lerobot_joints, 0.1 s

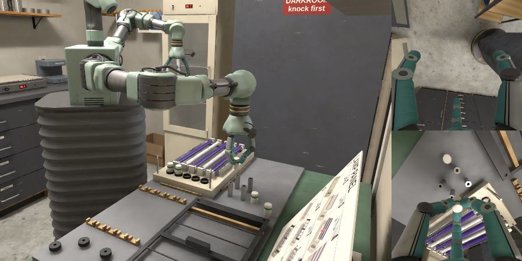R joints 91 65 -93 96 -124 106 19, 480 -419 977, 1 -1 -100, -93 37 -1, 14, tips 0 -14 146, 13 8 145, -14 8 146. L joints -21 126 25 112 -87 93 -84, 393 376 1141, 0 0 -100, 0 -100 0, 142, tips 0 82 147, 71 -41 147, -71 -41 147. Torso joints 400. Base. Camera 173 -1279 1359, 19 93 -30, 98 -19 2
{"right_j1.pos": 91.3, "right_j2.pos": 65.2, "right_j3.pos": -93.4, "right_j4.pos": 96.3, "right_j5.pos": -123.8, "right_j6.pos": 105.7, "right_j7.pos": 19.4, "right_grip.pos": 10, "right_thumb_x.pos": 0.0, "right_thumb_y.pos": -13.5, "right_thumb_z.pos": 145.7, "right_index_x.pos": 13.2, "right_index_y.pos": 8.0, "right_index_z.pos": 145.4, "right_middle_x.pos": -13.8, "right_middle_y.pos": 8.2, "right_middle_z.pos": 145.7, "left_j1.pos": -20.7, "left_j2.pos": 125.7, "left_j3.pos": 24.6, "left_j4.pos": 112.4, "left_j5.pos": -86.6, "left_j6.pos": 92.6, "left_j7.pos": -84.5, "left_grip.pos": 100, "left_thumb_x.pos": 0.0, "left_thumb_y.pos": 82.0, "left_thumb_z.pos": 146.6, "left_index_x.pos": 71.1, "left_index_y.pos": -41.0, "left_index_z.pos": 146.5, "left_middle_x.pos": -71.1, "left_middle_y.pos": -41.0, "left_middle_z.pos": 146.5, "t1.pos": 399.5, "forward.pos": 0.0, "left.pos": 0.0, "turn_left.pos": 0.0}

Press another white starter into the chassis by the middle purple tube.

{"right_j1.pos": 89.9, "right_j2.pos": 72.1, "right_j3.pos": -91.8, "right_j4.pos": 114.8, "right_j5.pos": -125.1, "right_j6.pos": 107.0, "right_j7.pos": 32.2, "right_grip.pos": 9, "right_thumb_x.pos": 0.0, "right_thumb_y.pos": 9.2, "right_thumb_z.pos": 131.4, "right_index_x.pos": -14.6, "right_index_y.pos": -8.3, "right_index_z.pos": 124.0, "right_middle_x.pos": 14.8, "right_middle_y.pos": -8.6, "right_middle_z.pos": 123.3, "left_j1.pos": -20.8, "left_j2.pos": 125.8, "left_j3.pos": 24.6, "left_j4.pos": 112.3, "left_j5.pos": -86.6, "left_j6.pos": 92.6, "left_j7.pos": -84.5, "left_grip.pos": 100, "left_thumb_x.pos": 0.0, "left_thumb_y.pos": 82.0, "left_thumb_z.pos": 146.6, "left_index_x.pos": 71.1, "left_index_y.pos": -41.1, "left_index_z.pos": 146.5, "left_middle_x.pos": -71.1, "left_middle_y.pos": -41.0, "left_middle_z.pos": 146.5, "t1.pos": 399.5, "forward.pos": 0.0, "left.pos": 0.0, "turn_left.pos": 0.0}
